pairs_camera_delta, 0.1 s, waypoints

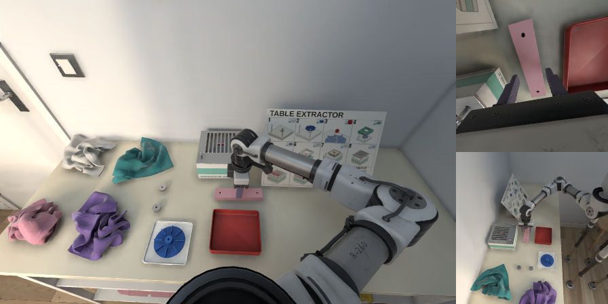R 39 129 743, -4 70 72, -1 72 -70, 54. Base. Head 2 46. Camera 677, 0 -70 -72

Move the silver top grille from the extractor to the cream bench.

position x=-6 y=-37 z=-28 rotation rx=+0.0 ry=-5.0 rz=+4.9 grip=+16 | base forward=+0 left=+0 turn_left=+0.0 | head pan=-0.1 tilt=-0.1
